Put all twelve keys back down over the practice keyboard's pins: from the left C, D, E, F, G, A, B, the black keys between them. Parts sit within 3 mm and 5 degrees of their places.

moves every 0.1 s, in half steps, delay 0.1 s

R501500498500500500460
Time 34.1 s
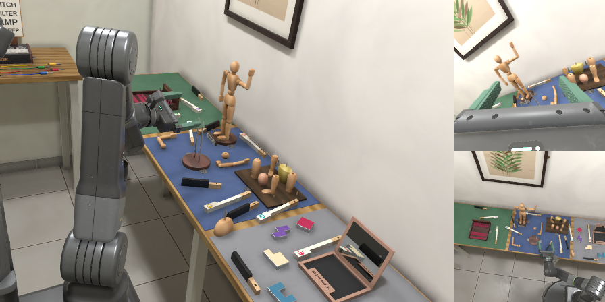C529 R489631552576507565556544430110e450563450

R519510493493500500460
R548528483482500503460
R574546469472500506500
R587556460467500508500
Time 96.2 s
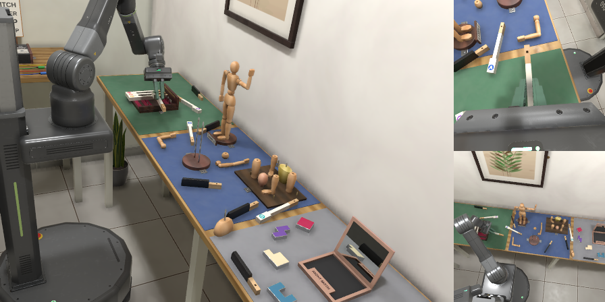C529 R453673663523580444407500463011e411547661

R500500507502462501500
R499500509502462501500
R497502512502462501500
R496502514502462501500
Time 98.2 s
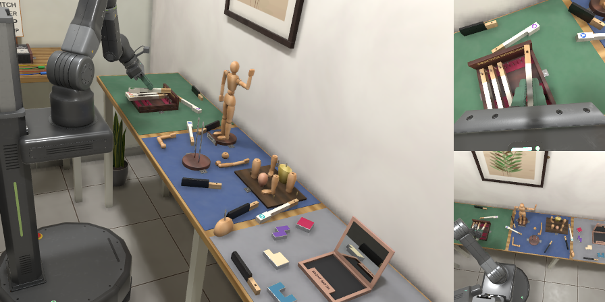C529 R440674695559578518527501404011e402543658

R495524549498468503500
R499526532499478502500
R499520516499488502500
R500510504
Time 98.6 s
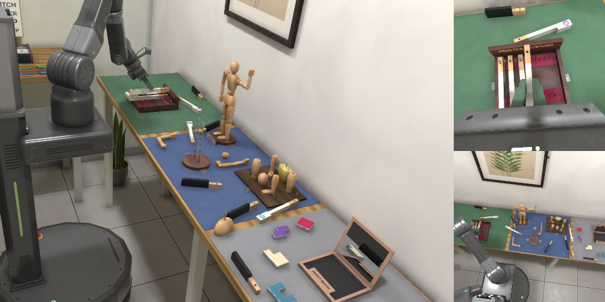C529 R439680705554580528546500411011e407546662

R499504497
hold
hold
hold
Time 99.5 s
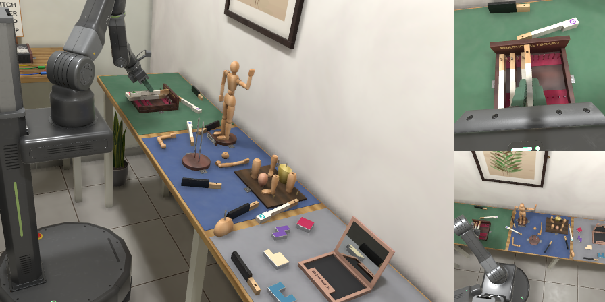C529 R439682705553580529547500412011e408548663

R499510497
R499510497
R499510497
R501510498
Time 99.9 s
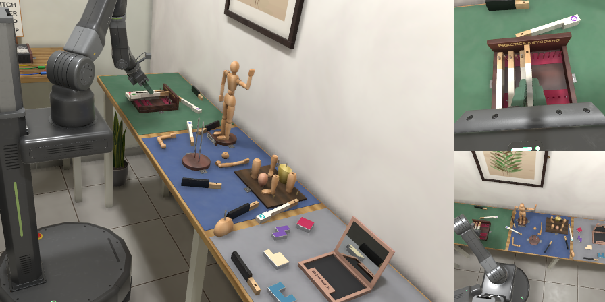C529 R439685705553580529547500412011e409550665

R499510497
R499510497
R499510497
R501508498
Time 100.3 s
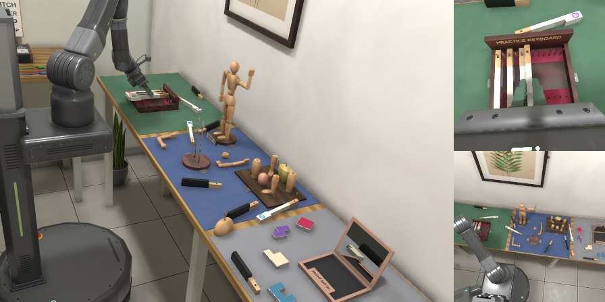C529 R439687705553580529547500412011e410552667

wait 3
R499498497500500500510
R499498497500500500505
hold
hold
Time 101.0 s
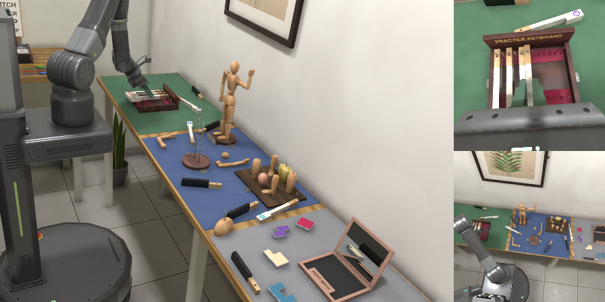C529 R439688705553580529547500412011e410553667

hold
hold
hold
hold
R499482497
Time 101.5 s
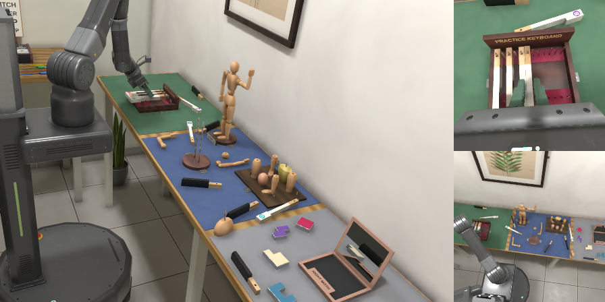C529 R439688705553580528547500412016e410553667

R502462497
R513448491499500497500
R527444484499498494512
R545442474498498492500
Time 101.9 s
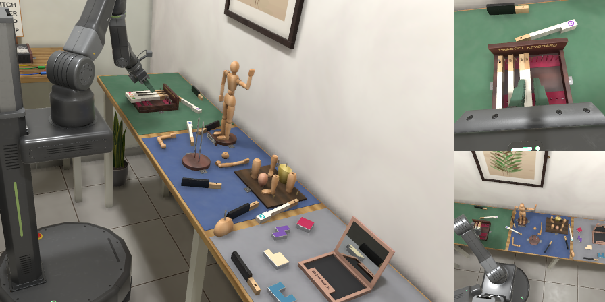C529 R441678703554579528548499412016e409545660

R556442467498498492500
R550454470497498493500
R534468476499498494500
R517484487
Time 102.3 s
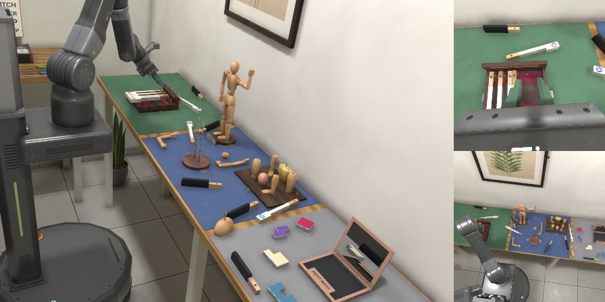C529 R451669698558577528549495413028e411539650

R506494494
hold
R499500497498500499500
hold
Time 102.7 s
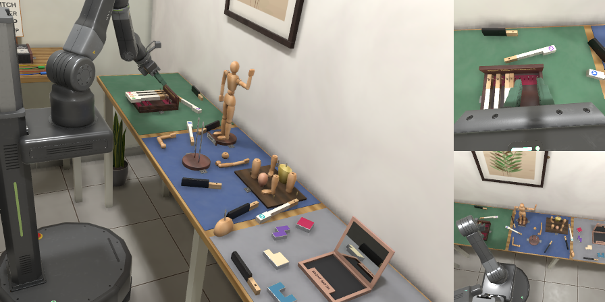C529 R452668697558576528549495413028e412539649

hold
R520482487501498498500
R543464473500498493500
R564450455498496492500
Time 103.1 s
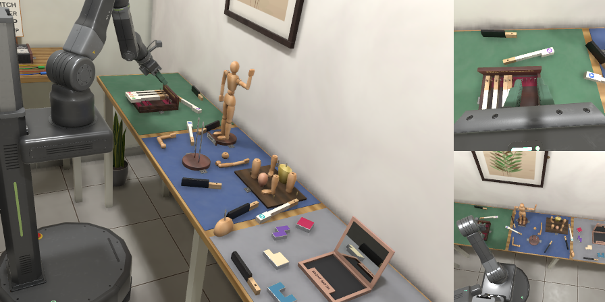C529 R457665695560575528550493413028e413537645

R576442446496496491500
R585438445498496492500
R585440447500498493500
R588440454502498497500
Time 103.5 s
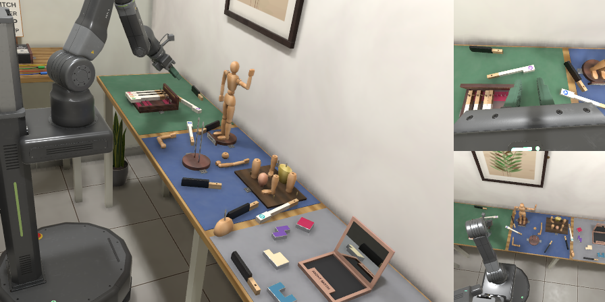C529 R471654685563572529552489415028e416532633

R589440464504498500500
R590438469507498504500
R591438475508496505500
R590438477507496507500
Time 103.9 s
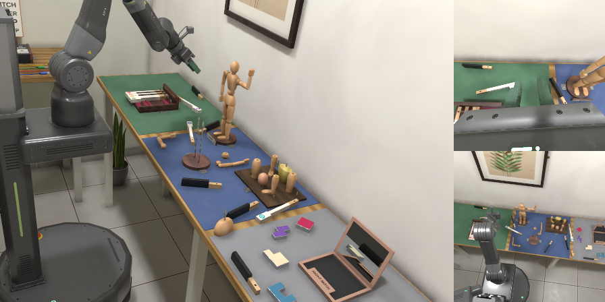C529 R491641678561572533553493416028e417527618

R588438473508496510500
R585436471509496508500
R583434465507494507500
R582438457506494506500
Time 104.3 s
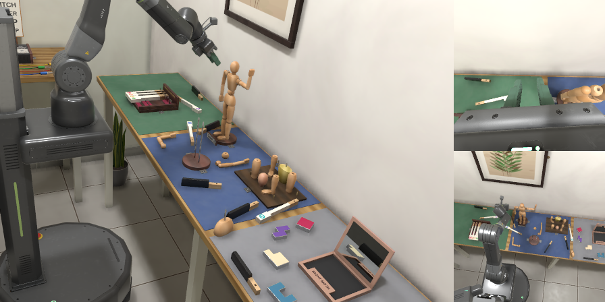C529 R509628672555574539556502417028e419526610

R581440447504496505500
R575446436502496504500
R573452430
R571462422499498502500
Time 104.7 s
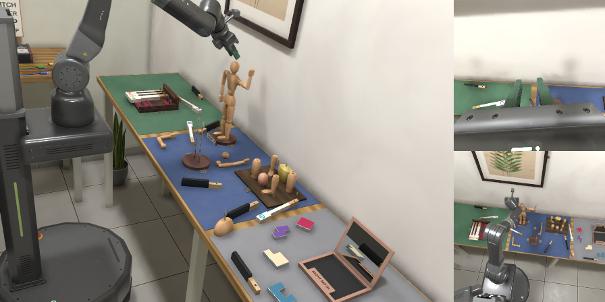C529 R527616660551575543559506420028e423527604

R569470416497496501500
R567478412496496500500
R563488407
R560496405496500500500
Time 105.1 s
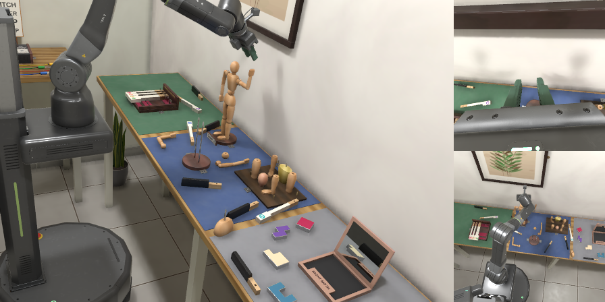C529 R542611641549576543561505421028e430530598

R556504403496500500500
R555512402496498500500
R550518402496498500500
R547526402
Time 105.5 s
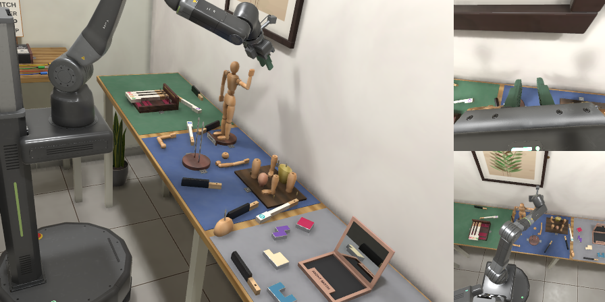C529 R555613618548577541562502422028e441536589

R543530402497500501500
R538536401497500501500
R534540401497498501500
R531544402
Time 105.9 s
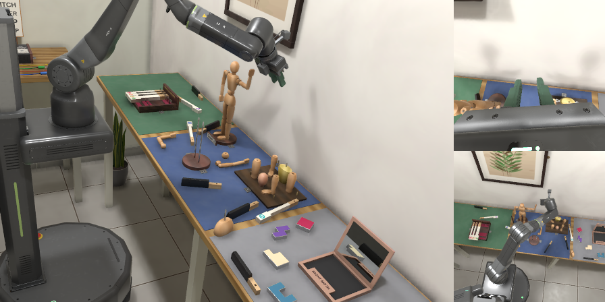C529 R563620599548578540563502422028e448541582

R529548402498500499500
R522552405498500499500
R517554405
R513556404
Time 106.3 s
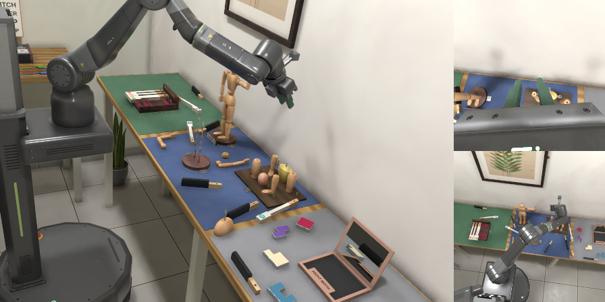C529 R570632576547579540563501423028e458553568

R510560405498498499500
R506562407
R503564409
R499566412
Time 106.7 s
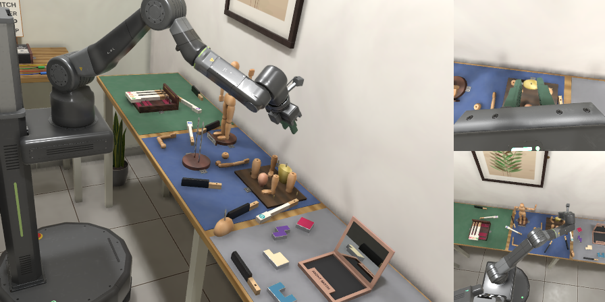C529 R572646555547579540564501423028e464564557

R496568412501500498500
R492572415
R488574417501500498500
R483576421501500498500
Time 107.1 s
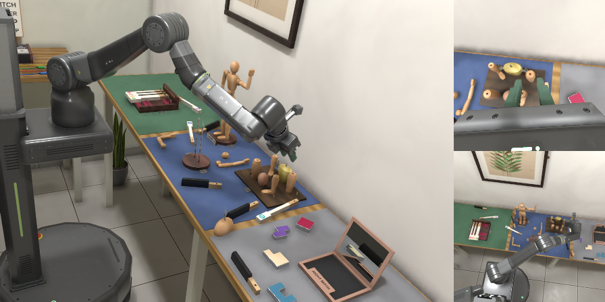C529 R571662537547578541564501424028e467577545

R481580424501500498500
R480584431499500497500
R479586440500500496500
R483572459
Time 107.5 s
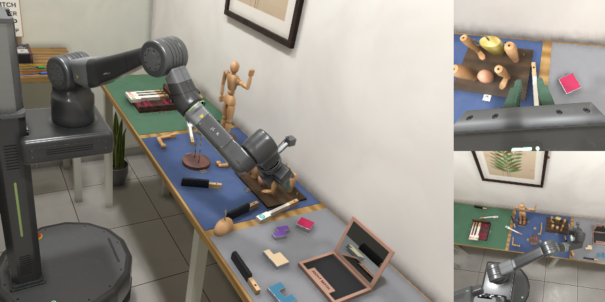C529 R567677523548577541565500424028e467587537

R489552476
R494524494
hold
R499498502
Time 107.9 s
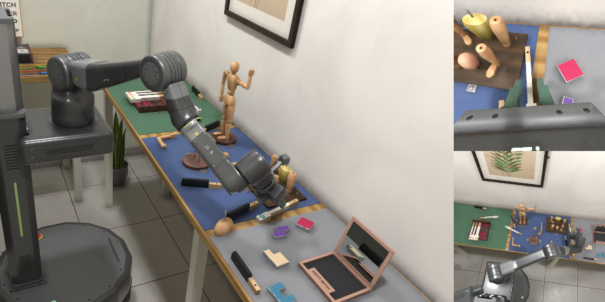C529 R566687519549576542565500424028e468596532

hold
R497500501
R497508501500502500500
R499520502
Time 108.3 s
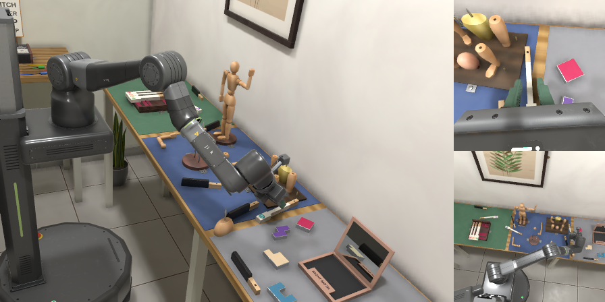C529 R566688519549576541564500423028e468596532

R498530503
R498530503
R497520501
R497508501
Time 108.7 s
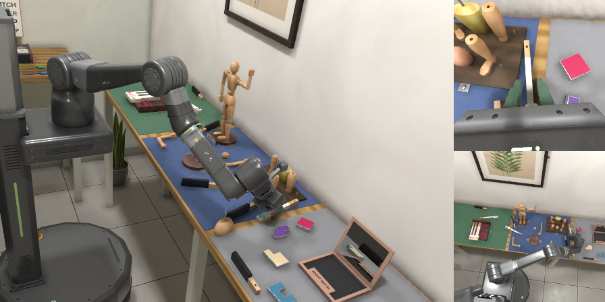C529 R566694519549576541564500423028e469599532

R497502501
hold
R499498502500500500472
hold
hold
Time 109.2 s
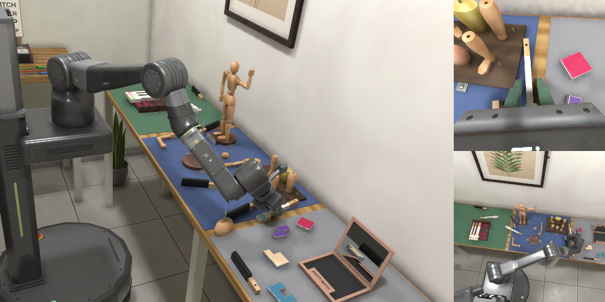C529 R566695519549576541564500423028e469601532

R497498501
hold
hold
hold
hold
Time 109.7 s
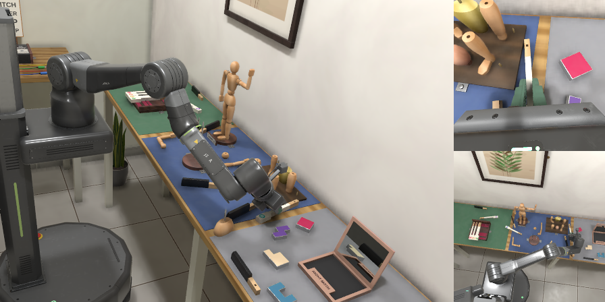C529 R566695519549576541564500423011e469601532

hold
hold
R495498504
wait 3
R499486502
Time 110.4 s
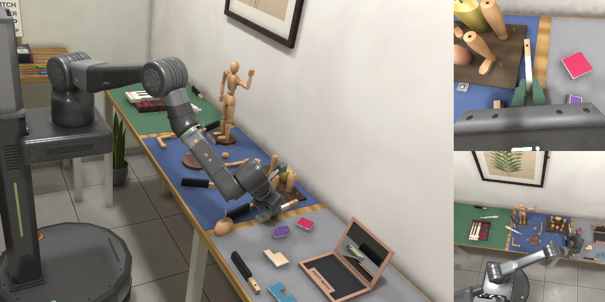C529 R565695519549576541564500423011e469600532

R496470502500502500500
R492438505499506502500
R486412508500512504500
R476398520498520506500
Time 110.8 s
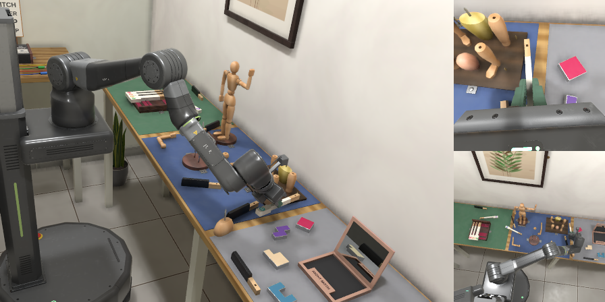C529 R564683520550577539560501420011e466589534

R463400533499526509500
R451408547499530509500
R444420555499532509500
R441432564499532509500
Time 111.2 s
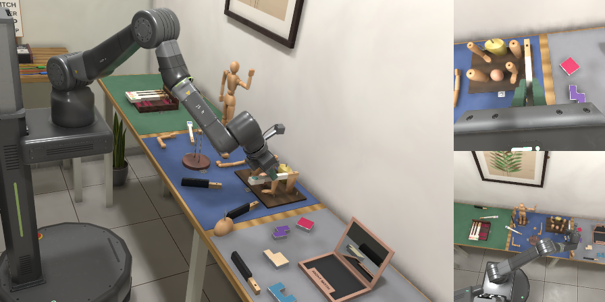C529 R555664529553581527541503409011e457564545

R438440572499528509500
R437448578498524506500
R436454583498522503500
R437462588499520502500
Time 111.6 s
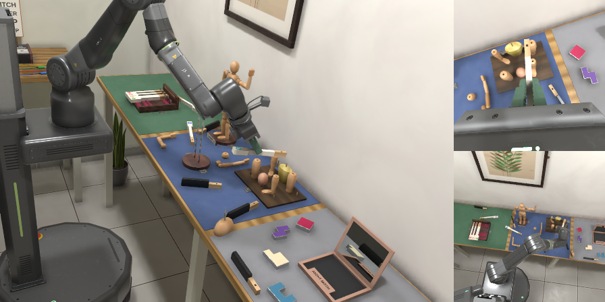C529 R542653545553583516523504403011e446545560

R439466589501516503500
R440470592501512503500
R440474595499510502500
R439478596498510499500
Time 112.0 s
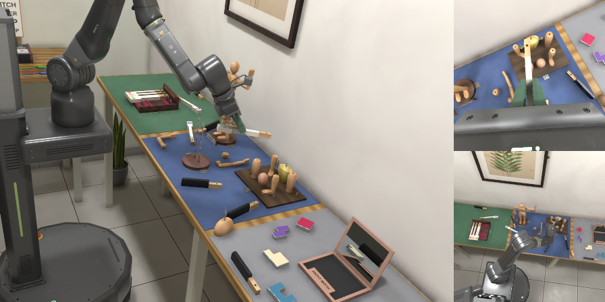C529 R530647565554584510512504401011e434534574

R440482595500508500500
R439486594500504500500
R438488595498502499500
R435492596499502497500
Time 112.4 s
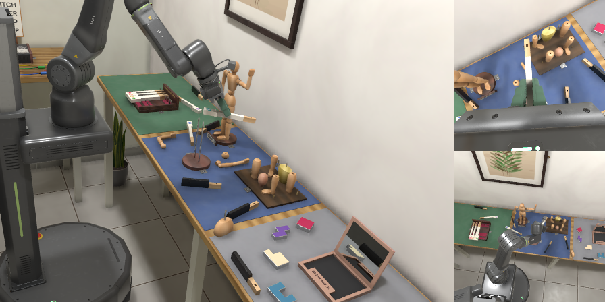C529 R517644585555583506508502400011e424527585

R433496595499502497500
R433502592498500499500
R431506591497498498500
R428512587495496497500
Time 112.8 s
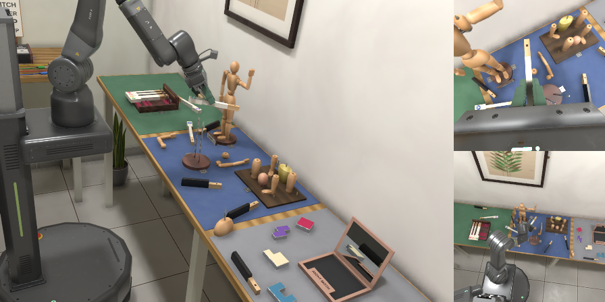C529 R503644605556582505508501400011e415524593

R427514586495496497500
R428520585493494496500
R428524585492492495500
R431528587492490495500
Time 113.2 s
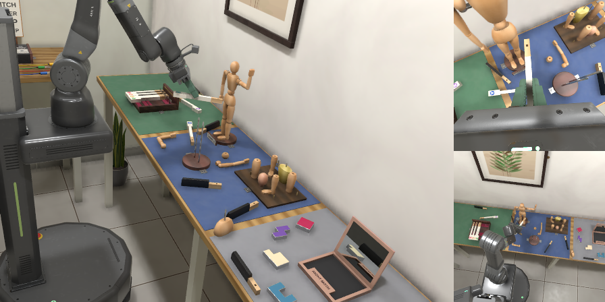C529 R488648623559581502511495401011e411523601

R436528590492488495500
R443530594493486496500
R447530599496486495500
R449528600500484496500
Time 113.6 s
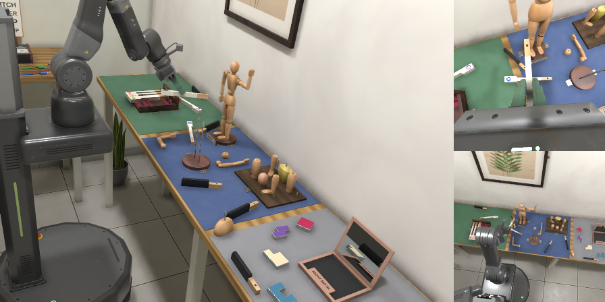C529 R475655643562578504520489403011e414526614

R450528601502484497500
R449528600504484498500
R446530601506486499500
R444530597507486500500
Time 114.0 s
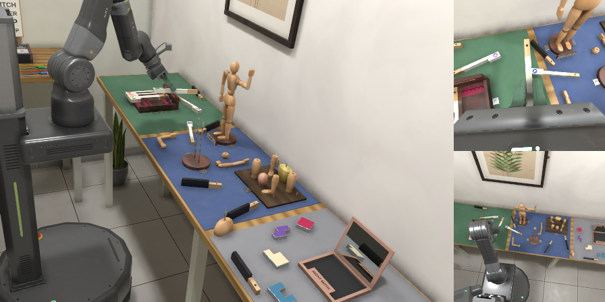C529 R465661665563577512530490405011e415531630

R440532595506486502500
R438534591508486503500
R433538588508486503500
R430544581508488503500
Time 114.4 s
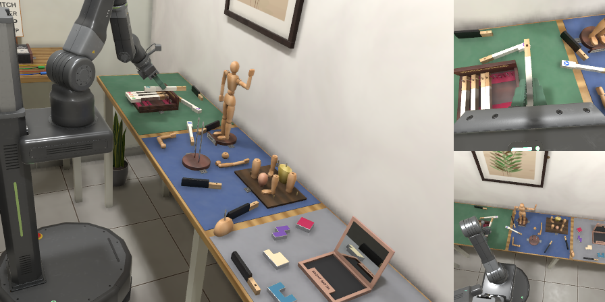C529 R453668682561577520538494408011e413535642

R430548574508488503500
R440552557507490504500
R456552536505492503500
R478538517
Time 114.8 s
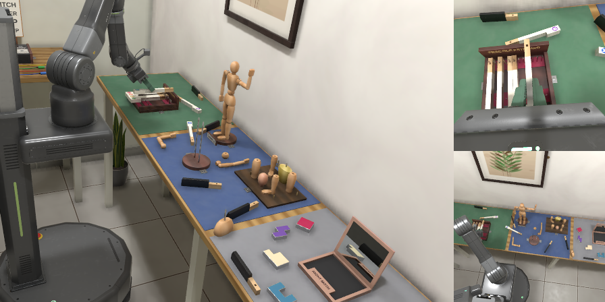C529 R440678697558576528545499411011e409544658

R492518505
hold
hold
hold
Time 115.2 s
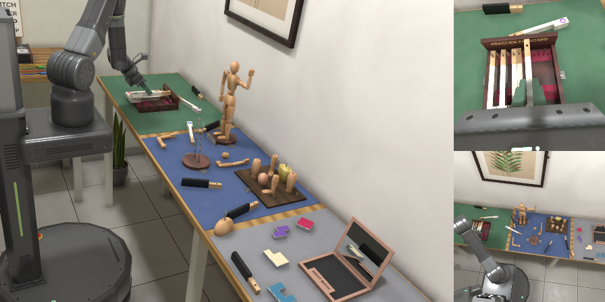C529 R438682698557576530546500411011e409548663

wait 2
R502500497
R503500495
hold
R500498496
hold
